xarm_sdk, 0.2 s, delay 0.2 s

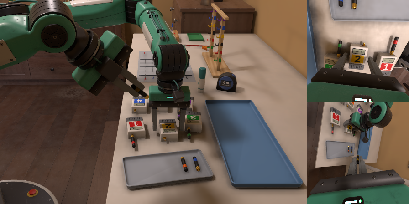R 614 344 235, 7 71 -70, 8 70 71, 8. L 510 517 29, -1 0 -100, -57 -82 1, 66. Camera 1109 35 506, -72 52 -46, 58 81 0
right.set_servo_cartesian([613.8, 343.9, 235.4, 134.7, -0.4, 173.6])
right.set_gripper_position(62)
left.set_servo_cartesian([510.2, 516.7, 28.5, 179.5, 0.6, -35.0])
left.set_gripper_position(507)

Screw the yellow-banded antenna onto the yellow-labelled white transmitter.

right.set_servo_cartesian([613.6, 344.1, 235.3, 134.7, -0.4, 173.6])
right.set_gripper_position(0)
left.set_servo_cartesian([510.6, 516.8, 17.0, 179.7, 0.4, -35.0])
